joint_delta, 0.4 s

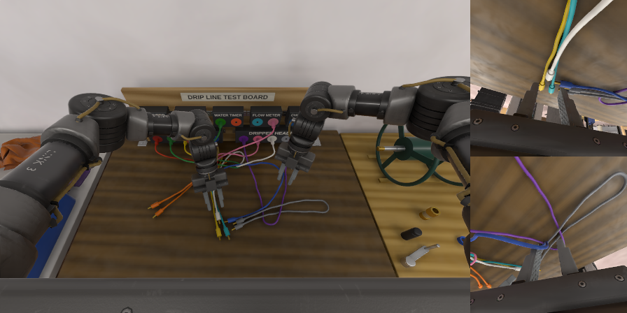R joints 82 26 -105 89 -71 13 3, 467 -173 115, -30 16 -94, -50 -87 1, 28. L joints 75 9 -111 77 -67 26 -6, 394 68 63, -55 -16 -82, 27 -96 0, 33. Torso joints 858. Base. Head 0 54. Camera 123 0 724, 58 0 -81, 0 -100 0

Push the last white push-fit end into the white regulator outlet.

R500500500501500500501499 L461479477454522486474500 B500500500
